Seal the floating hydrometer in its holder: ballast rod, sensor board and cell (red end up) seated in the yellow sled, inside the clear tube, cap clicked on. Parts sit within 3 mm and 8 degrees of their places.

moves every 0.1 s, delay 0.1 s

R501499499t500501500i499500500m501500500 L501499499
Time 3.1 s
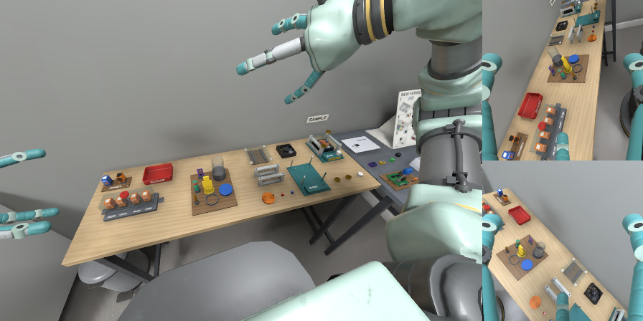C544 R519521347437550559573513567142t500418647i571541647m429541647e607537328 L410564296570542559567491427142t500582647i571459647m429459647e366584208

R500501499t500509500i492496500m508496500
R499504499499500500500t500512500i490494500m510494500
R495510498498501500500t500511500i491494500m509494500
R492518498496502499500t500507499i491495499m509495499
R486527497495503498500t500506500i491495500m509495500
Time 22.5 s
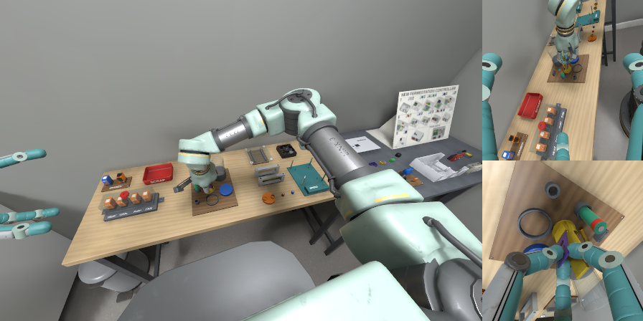C544 R470623350494595531477469592007t500493646i511508647m488508647e540546345 L410564296570542559567491427142t500582647i571459647m429459647e367584208

Rt500501500i503502500m497502500
hold
Ri503501500m497501500
Ri504500499m496500499
Ri505499499m496499499
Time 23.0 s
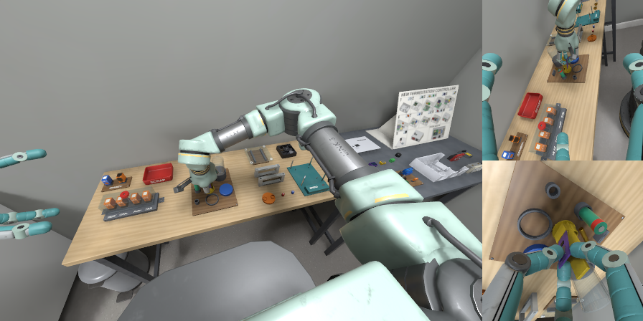C544 R470623350494595531477469592012t500493646i514510647m485511647e540546345 L410564296570542558567491427142t500582647i571459647m429459647e367584208

Rm495499499
Ri504500499m496500499
Ri504503501m496502500
Ri504504501m496504501
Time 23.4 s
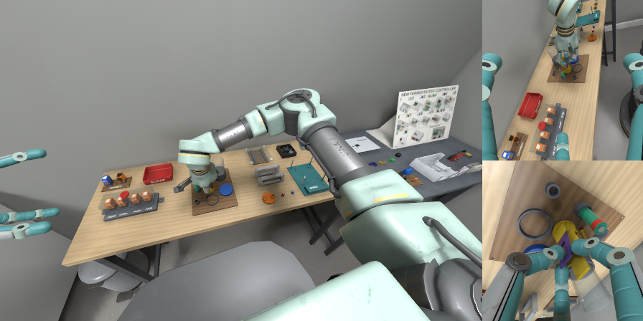C544 R470623350494595531477469592018t500494646i520510646m480510646e540546345 L410564296570542558567491427142t500582647i571459647m429459647e367584208

Ri504504501m496504501
Ri504503500m496503500
Ri504502500m496503500
Ri504502500m496502500
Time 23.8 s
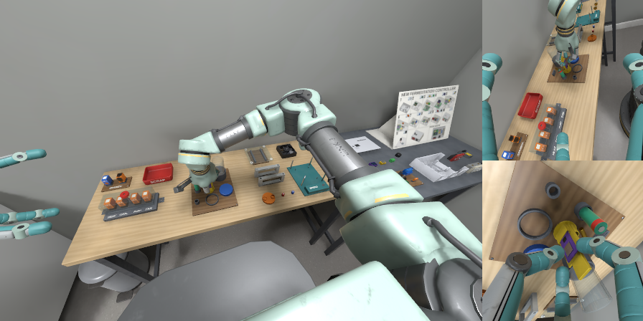C544 R470623350494595531477469592026t500494646i524514647m475514647e540546345 L410564296570542558567491427142t500582647i571459647m429459647e367584208

Ri503502500
R501496500i502501500
R501490500
R500479500
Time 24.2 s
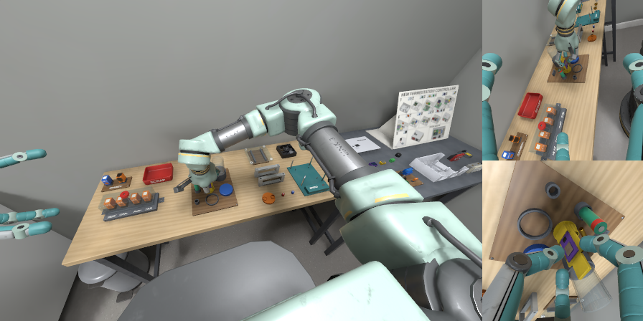C544 R470622350494595531477469592030t500494646i527516647m472516647e540545345 L410564296570542558567491427142t500582647i571459647m429459647e367584208

R499466500499501501500
R493460503496504503500e500483498
R485463508491509506500e499493499
R474476514484515509500
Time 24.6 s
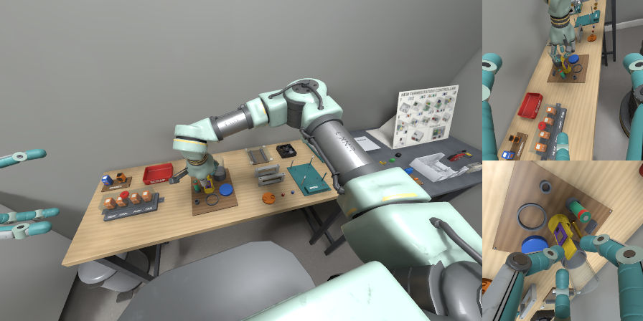C544 R468611351492596527482472594030t500494646i527516647m472516647e541540345 L410564296570542559567491427142t500582647i571459647m429459647e367584208

R463494520477522511500
R459512522474524511500
R462527520475523510500
R471536515481517508500
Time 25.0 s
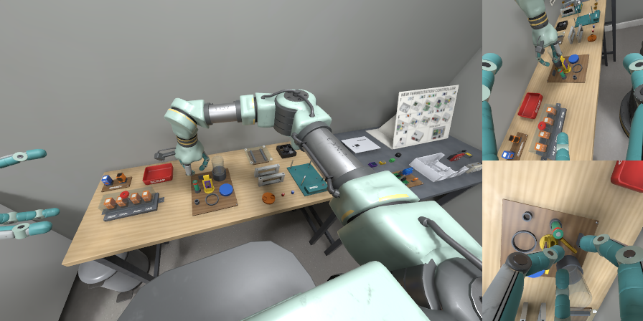C544 R456611357486599506506495600030t500494646i527516647m472516647e536546344 L410564296570542559567491427142t500582647i571459647m429459647e367584208

R482540509488511505500 L502498498
R492537504
R498528501
R501518500500501501500
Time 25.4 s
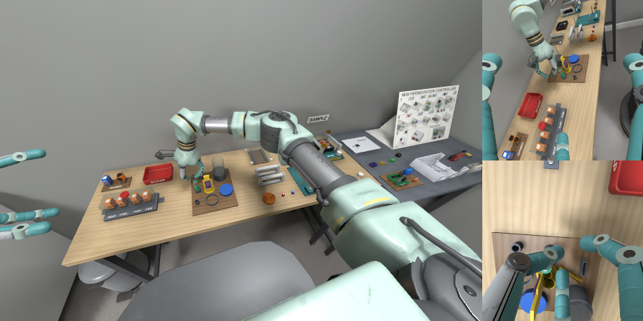C544 R450625359481598493518510598030t500494646i527516647m472516647e528560342 L411564296570542559567491427142t500582647i571459647m429459647e367584208

hold
hold
hold
hold
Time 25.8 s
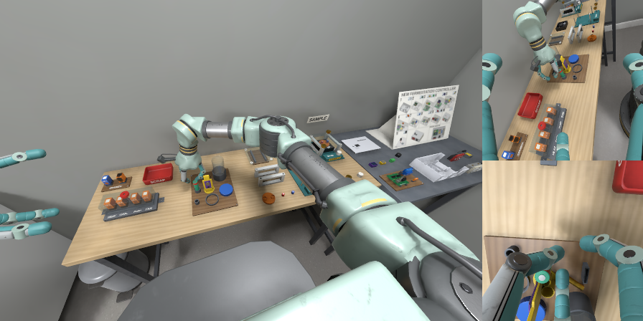C544 R449628360480598493519510598030t500494646i527516647m472516647e528561342 L410564296570542558567491427142t500582647i571459647m429459647e367584208

Rt500496500i497498501m495503500
Rm493504502
Rt500495500i497498501m493504501
Rt500496501i497498501m493504501
Ri497498501m493504501
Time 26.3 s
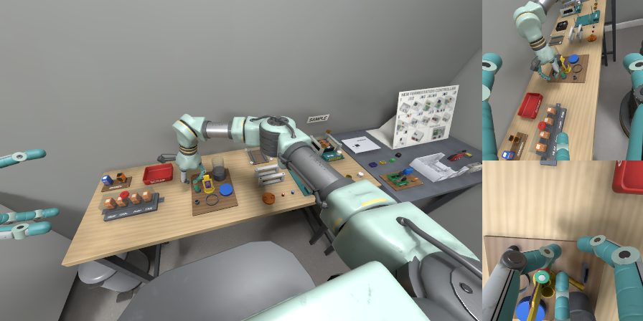C544 R449628360480598493519510598037t500488646i524514648m465520648e528561342 L410564296570542558567491427142t500582647i571459647m429459647e367584208

Ri496498500m493504500
Rt500499500i495497500m493505501
Ri495497499m493505500
Ri495497499m493504500
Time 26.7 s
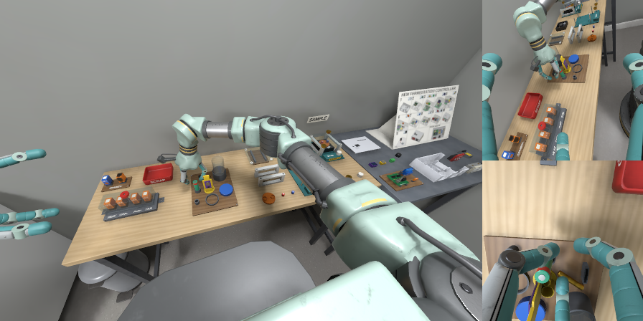C544 R449628360480598493519510598041t500487647i519511649m456526649e528561342 L410564296570542558567491427142t500582647i571459647m429459647e367584208

Ri495497499m492504500
Ri495497499m492504499
Ri496497499m493504499
Rm494504499
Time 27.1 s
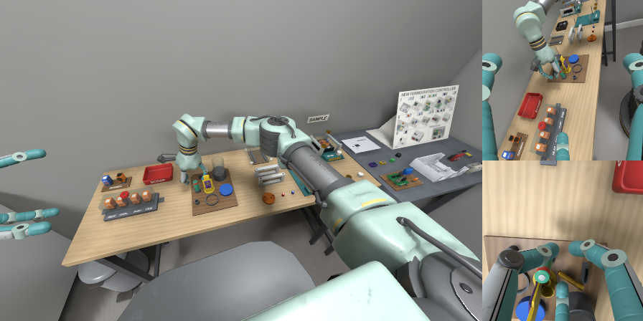C544 R449628360480598493519510598044t500487647i513508647m447530648e528561342 L410564296570542558567491427142t500582647i571459647m429459647e367584208

hold
R501499499m497502500
R501500499i499500500m498501500
R501502499m498501500
R502505499m498501500
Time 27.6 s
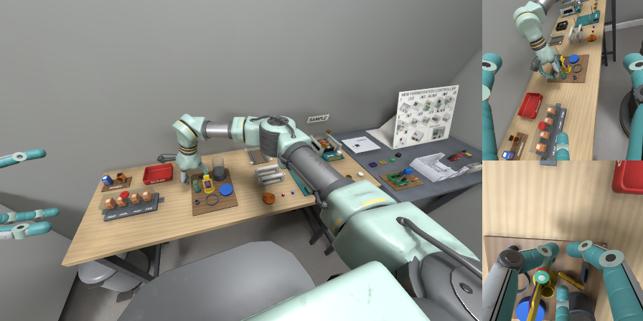C544 R449628360480598493519510598046t500487647i512507647m443533648e528561342 L410564296570542558567491427142t500582647i571459647m429459647e367584208

R502506499m498501500
R502507499m498501500
R502506499m498501500
R502505499m498501500
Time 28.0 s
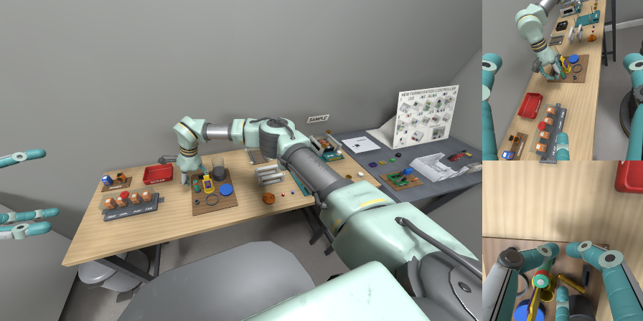C544 R449630360480598494519510598048t500487647i512507647m440535648e528563342 L410564296570542558567491427142t500582647i571459647m429459647e367584208

R501503499m498501500
Rm498501500
Rm498501500
Rm498501500
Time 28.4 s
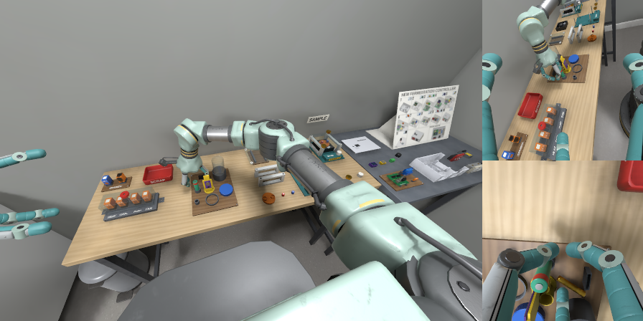C544 R449632360480598494519510598050t500487647i512507647m437537648e528564342 L410564296570542558567491427142t500582647i571459647m429459647e367584208

Rm498501500
Rm498501500
R502499499m498501500
R504500501501502498500m497501500
R505501502501505497500m497501500
R505503504501507496500m497502499
R505505504501508496500m496502499
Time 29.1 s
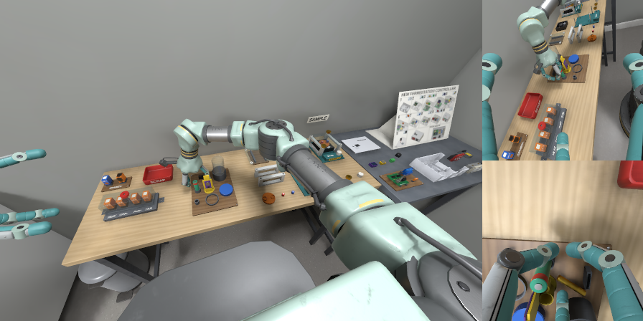C544 R450632360482598495522509597054t500487647i512507647m432539648e527564341 L410564296570542558567491427142t500582647i571459647m429459647e367584208

R504507503m497502499
R503508501
R502506500
R501504499
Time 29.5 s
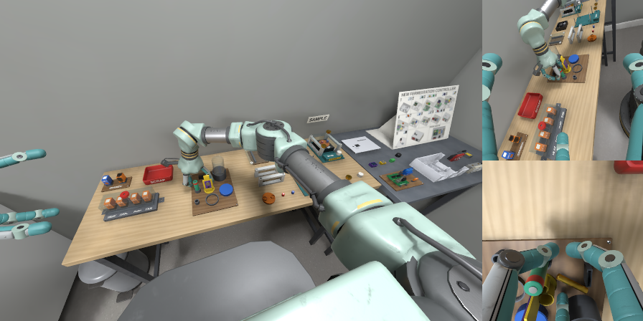C544 R451635362485599496528508596056t500487647i512507647m429541647e526565341 L410564296570542558567491427142t500582647i571459647m429459647e367584208

R499501499
R497499498
R495498498
R494498499
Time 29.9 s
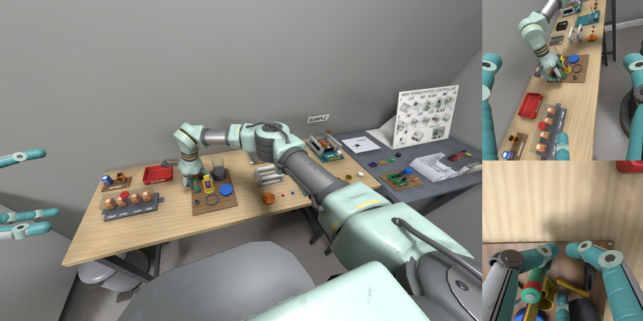C544 R450636362485599496528508596056t500487647i512507647m429541647e525565341 L410564296570542558567491427142t500582647i571459647m429459647e367584208

R493498499
R492499498
R492499498
R492499498
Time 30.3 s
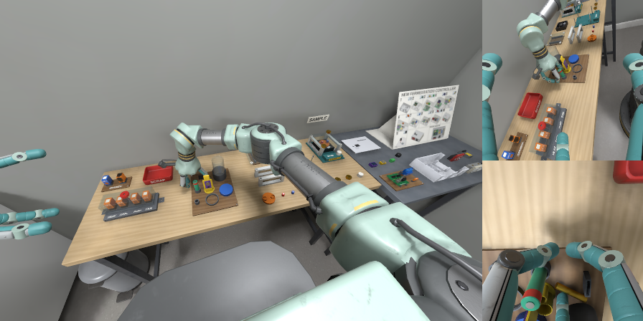C544 R447636361485599496528508596056t500487647i512507647m429541647e521565339 L410564296570542558567491427142t500582647i571459647m429459647e367584208

R493498498
R494498498
R496498499
R497498499
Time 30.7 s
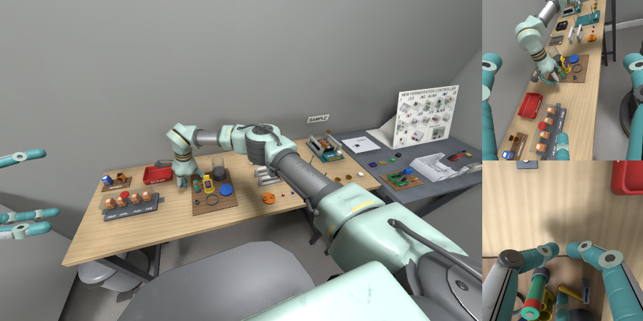C544 R445636361485599496528508596056t500487647i512507647m429541647e519565338 L410564296570542558567491427142t500582647i571459647m429459647e367584208

R500498498
R503496497
R506492497500500499500
R507489499501500498500
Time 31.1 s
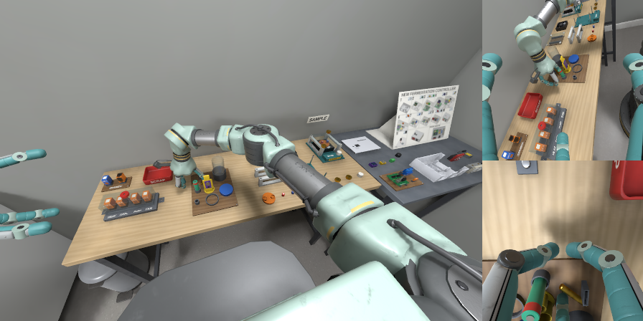C544 R444636361485599496528508596057t500487647i512507647m429541647e519565338 L410564296570542558567491427142t500582647i571459647m429459647e367584208

R508488505
R508489510501500497500
R509492515
R508495516500500497500
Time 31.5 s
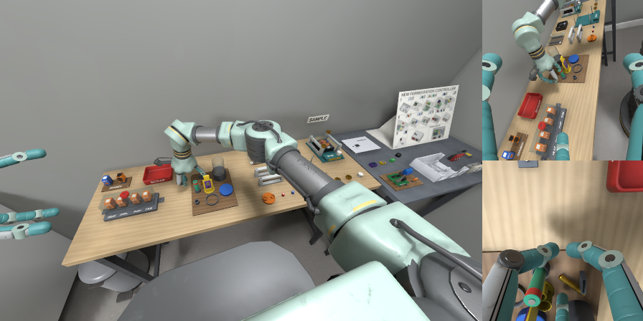C544 R446632363488599497528506596057t500487647i512507647m429541647e518562338 L411564296570542559567491427142t500582647i571459647m429459647e367584208

R507498513
R505499508
R504499504
hold
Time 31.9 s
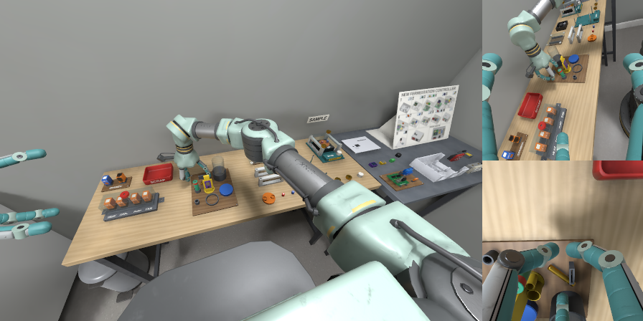C544 R448632367490599497528506596057t500487647i512507647m429541647e517561338 L410564296570542559567491427142t500582647i571459647m429459647e367584208

hold
hold
R500498495501500501500
R499499490501500502500
R497499484500500504500
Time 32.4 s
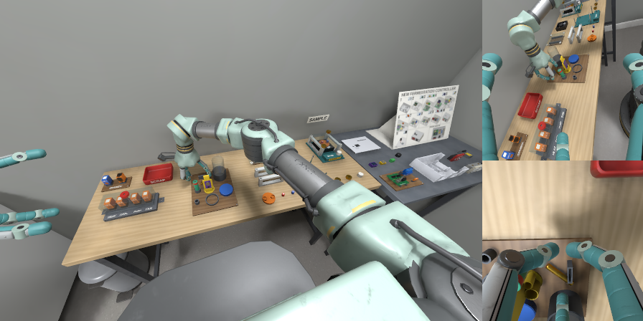C544 R448632368490599497528505596057t500487647i512507647m429541647e517561338 L410564296570542558567491427142t500582647i571459647m429459647e367584208

R496501480499499505500
R495503480499498505500
R495505483499497504500
R496507489
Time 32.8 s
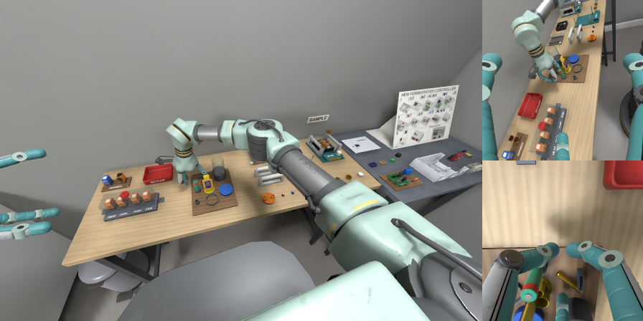C544 R446633361485599497527507596057t500487647i512507647m429541647e521563339 L411564296570542558567491427142t500582647i571459647m429459647e367584208

R498508494
R499506497
R499503499
R498500500
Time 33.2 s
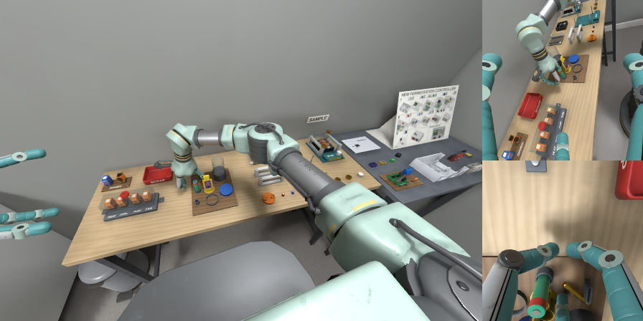C544 R445636359484599496525508596057t500487647i512507647m429541647e521565339 L410564296570542558567491427142t500582647i571459647m429459647e367584208

R496499500
R495498500
R494498500
R495498500
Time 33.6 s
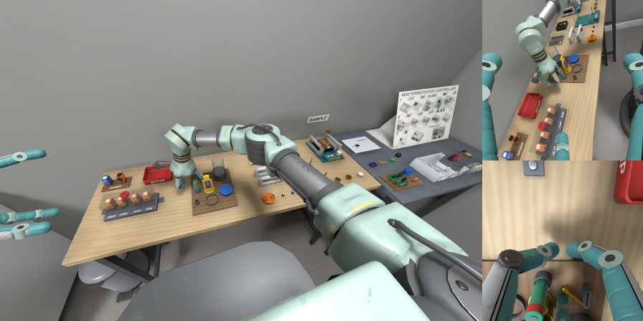C544 R443636360484599496525508596057t500487647i512507647m429541647e518565338 L410564296570542558567491427142t500582647i571459647m429459647e367584208

R496498500
R498499500
hold
R502498498
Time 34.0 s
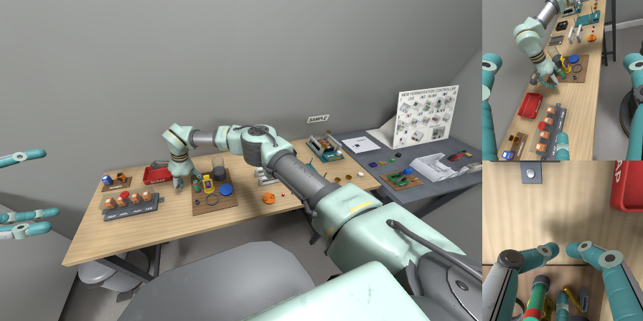C544 R441636360484599496525508596057t500487647i512507647m429541647e516565337 L411564296570542558567491427142t500582647i571459647m429459647e367584208

R504496496
R506491497
R508487500e505497503
R511486507500500499500
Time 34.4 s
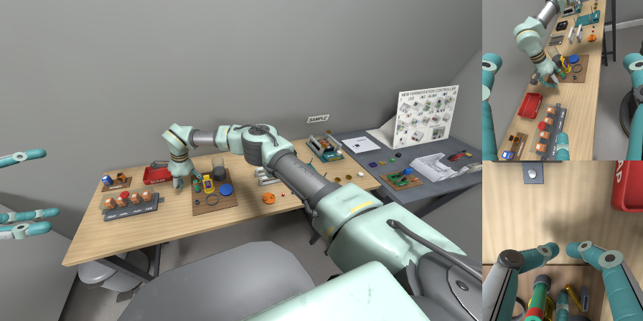C544 R442635359483599496525508597057t500487647i512507647m429541647e518564338 L411564296570542558567491427142t500582647i571459647m429459647e367584208

R513489513
R513493521501500498500
R513497525501500498500
R512500524
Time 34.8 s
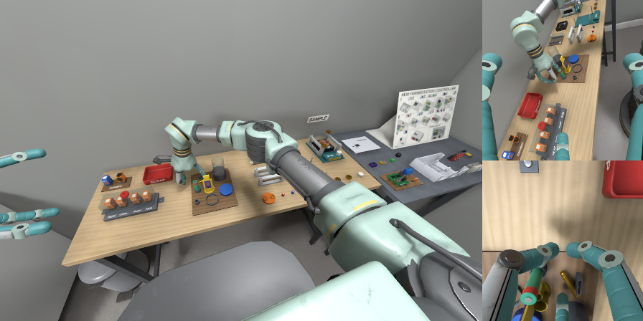C544 R446631365485599497525507597057t500487647i512507647m429541647e519563338 L411564296570542558567491427142t500582647i571459647m429459647e367584208

R510502519500500499500
R507503513
R505503507
hold
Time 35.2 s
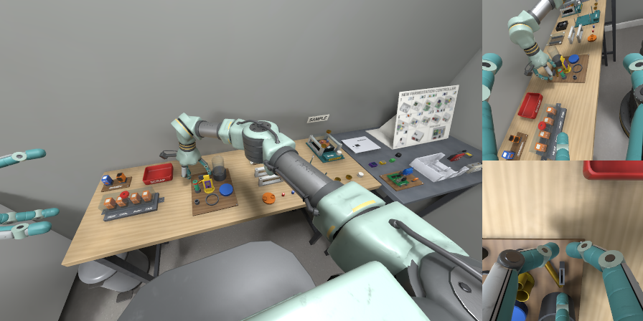C544 R448633371486599497525507597057t500487647i512507647m429541647e517563337 L410564296570542559567491427142t500582647i571459647m429459647e367584208

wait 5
R502499498
hold
hold
hold
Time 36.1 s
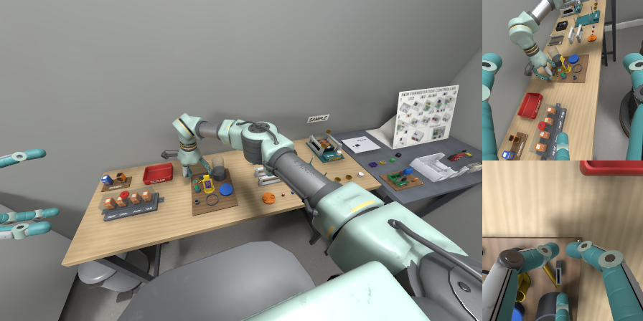C544 R449633372486599497525507597057t500487647i512507647m429541647e517563337 L411564296570542558567491427142t500582647i571459647m429459647e367584208

R502501498
R503504498500499500500
R503506497
R502507497
R501505497
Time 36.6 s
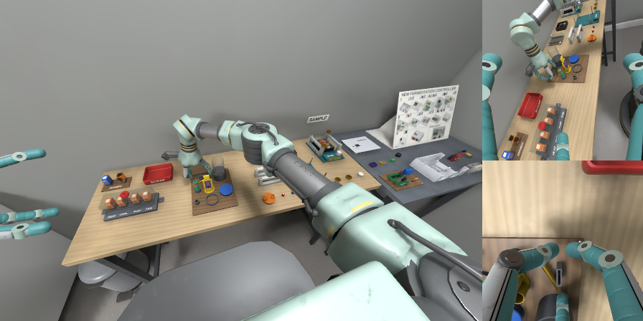C544 R449635371487599496524507597057t500487647i512507647m429541647e517565337 L410564296570542558567491427142t500582647i571459647m429459647e367584208

R500503497
R499500495
R497499493
R496498492
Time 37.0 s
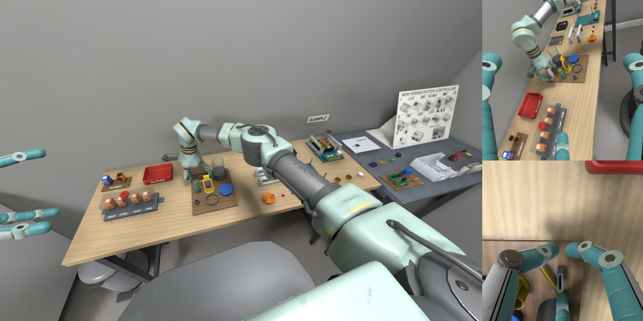C544 R448636371487599496524507597057t500487647i512507647m429541647e516565337 L410564296570542558567491427142t500582647i571459647m429459647e367584208

R496498491
R496498491
R496498490
R495498490
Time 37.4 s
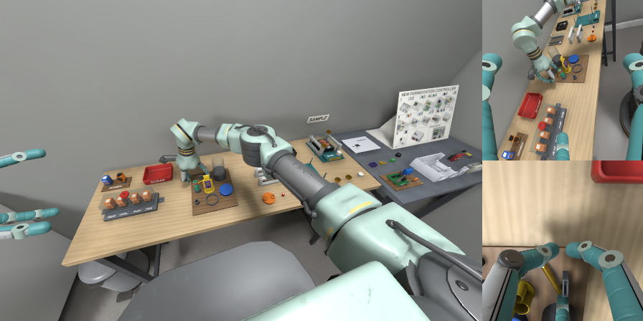C544 R447636368487599496524507597057t500487647i512507647m429541647e516565337 L410564296570542558567491427142t500582647i571459647m429459647e367584208

R494499490
R493499491
R492499492
R492498493
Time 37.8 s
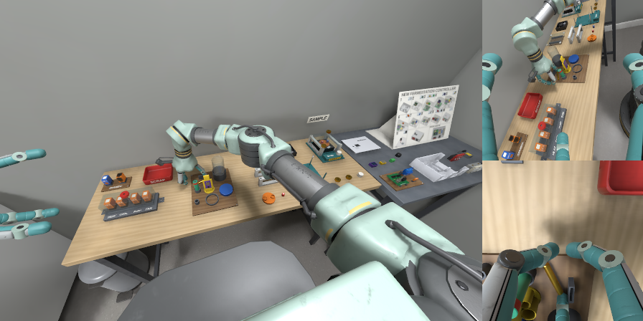C544 R444636365487599496524507597057t500487647i512507647m429541647e514565336 L410564296570542558567491427142t500582647i571459647m429459647e367584208

R491498493
R491498493
R491498493
R492499493
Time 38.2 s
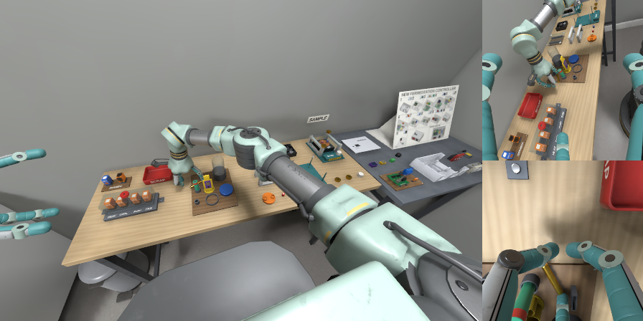C544 R440636363487599496524507597057t500487647i512507647m429541647e510565334 L411564296570542558567491427142t500582647i571459647m429459647e367584208

R493499493
R496499495
R497498495
hold
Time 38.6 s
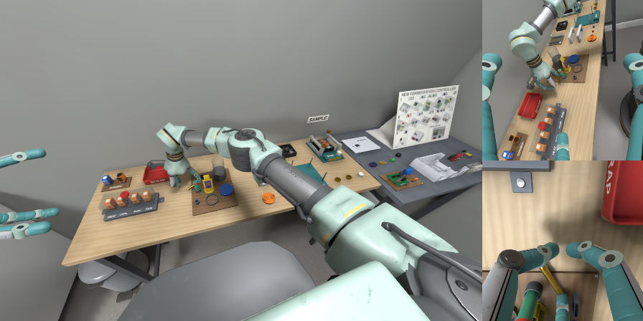C544 R438636362487599496524507597057t500487647i512507647m429541647e508565333 L411564296570542558567491427142t500582647i571459647m429459647e367584208

hold
R502497499
R504496501
R505491501
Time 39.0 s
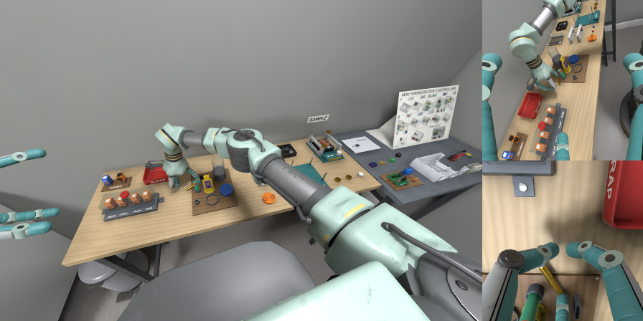C544 R437636361487599496524507597057t500487647i512507647m429541647e508565333 L411564296570542558567491427142t500582647i571459647m429459647e367584208

R505486501
R503481500
R502480499
R502482498
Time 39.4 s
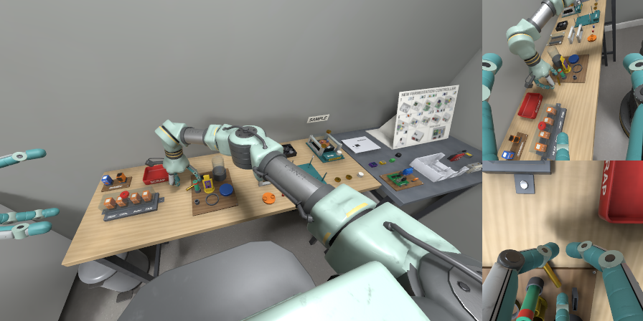C544 R438633362487599497524507597057t500487647i512507647m429541647e509563334 L411564296570542558567491427142t500582647i571459647m429459647e367584208

R502486498
R502491499
hold
hold
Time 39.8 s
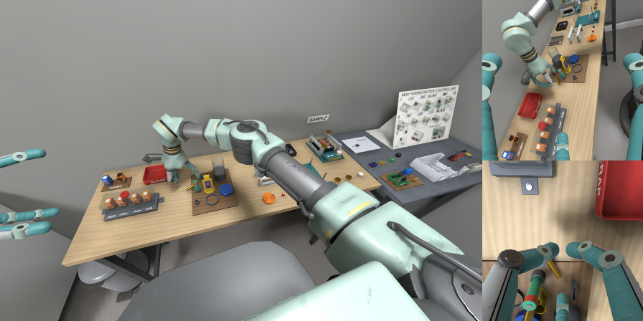C544 R438628362487599497524507597057t500487647i512507647m429541647e510560334 L411564296570542558567491427142t500582647i571459647m429459647e367584208

hold
Rt500496499i503502500m498501498
Rm505497502
Rt500496500i503502500m508496503
Rt500494501i503502500
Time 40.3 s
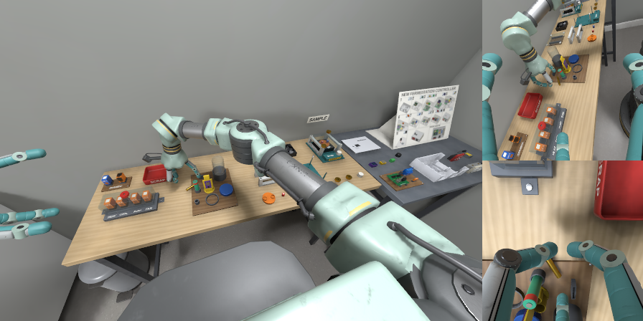C544 R438628362487599496524507597059t500483646i514508647m431540647e510560334 L411564296570542558567491427142t500582647i571459647m429459647e367584208

Ri503502500m508496503
Rt500496500i503502499m508495502
Ri503502500m508495502
Ri503502500m508495502
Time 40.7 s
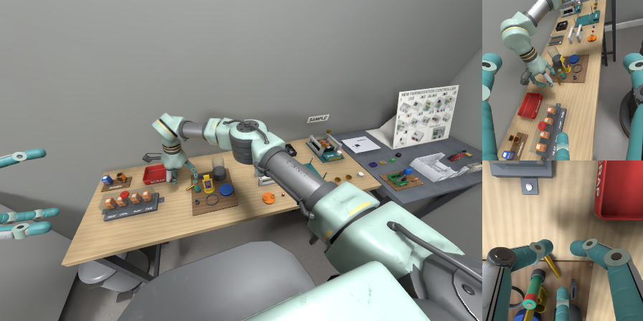C544 R438628362487599496524507597058t500478647i517510646m441534651e510560334 L411564296570542558567491427142t500582647i571459647m429459647e367584208

Rm508495501
Rm508495501
Rm508495501
Rm508496501
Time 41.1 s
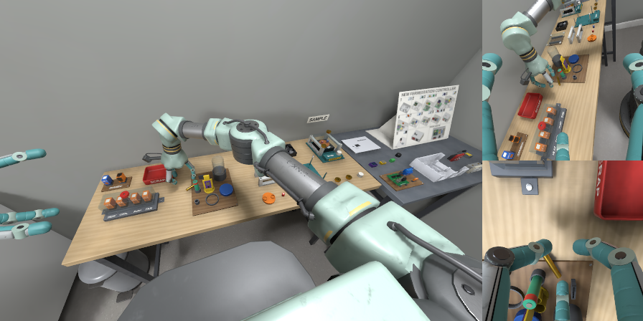C544 R438628362487599496524507597053t500477646i519511647m449529652e510560334 L411564296570542558567491427142t500582647i571459647m429459647e367584208

Rm508496500
Rm508496500
R503499499m508495500
R504499499m508495500 B500502500
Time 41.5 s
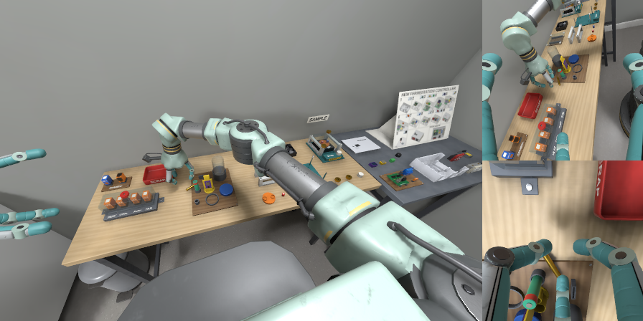C544 R438628362487599496524507597046t500477646i520512647m460524653e510560334 L411564296570542558567491427142t500582647i571459647m429459647e367584208

R506499500m507495499 B500504500
R508498500m505497499 B500506500
R509498501m504498499 B500508500
R512498502m504498499 B500510500
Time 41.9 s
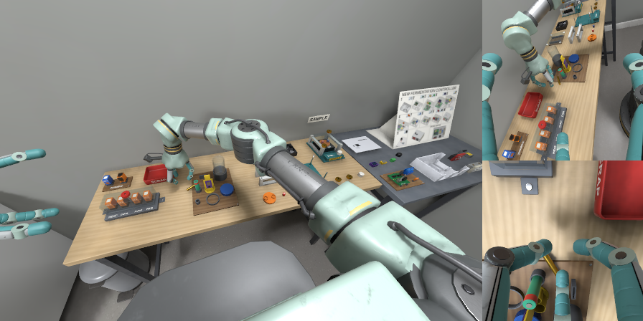C544 R438628362487599496524507597039t500477646i520512647m467519652e510560335 L409563296570542559567491427142t500582647i571459647m429459647e365584208

R514499503 B500511500
R517499504m503498499 B500513501
R518498504m502499499 B500514501
R519498505m502499499 B500515500
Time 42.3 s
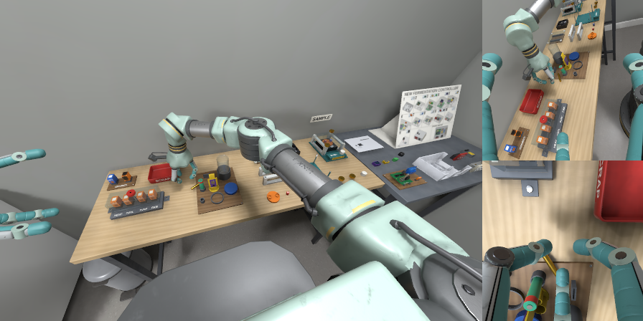C544 R438629358486599497524507597037t500477646i520512647m471517651e510561331 L406565290569542559567491427142t500582647i571459647m429459647e362586202

R520498504m502499499 B500515500
R521499505m502499499 B500516500
R522499505m502499499 B500517500
R521499505m502499499 B500517500
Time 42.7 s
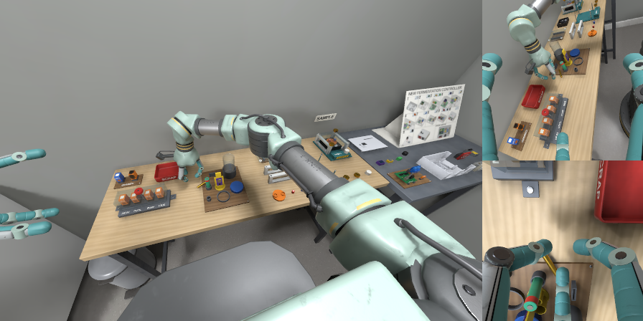C544 R445632361486599497525507597035t500477646i520512647m473515649e517563335 L405568291570542558567491426142t500582647i571459647m429459647e360588203

R521498505m502499499e514504506 B500516501
R520498505m502499499 B500515501
R520499505m501499499 B500515500
R519499505m501499499 B500514500
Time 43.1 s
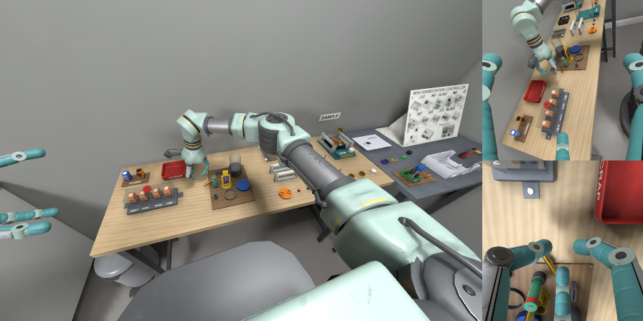C544 R446629360487599497524507597033t500477646i520512647m475514648e519561335 L400564288569542559568491427142t500582647i571459647m429459647e356585200

R517499504m501499498 B500512500
R515498503 B500511500
R513498503 B500510500
R511498503 B500508500
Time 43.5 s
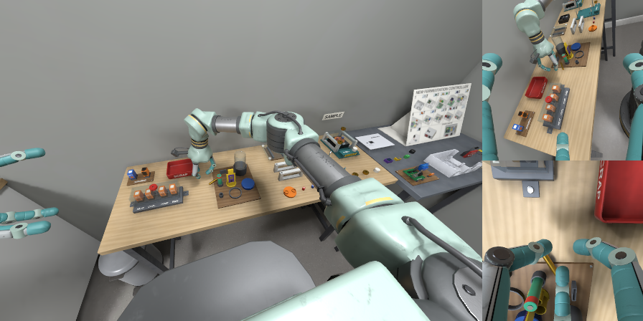C544 R456627365486599497525507597032t500477646i520512647m477513646e528559338 L404563291570542558567491426142t500582647i571459647m429459647e360584204

R508499501 B500505500
R507499500 B500503500
R505499500
hold
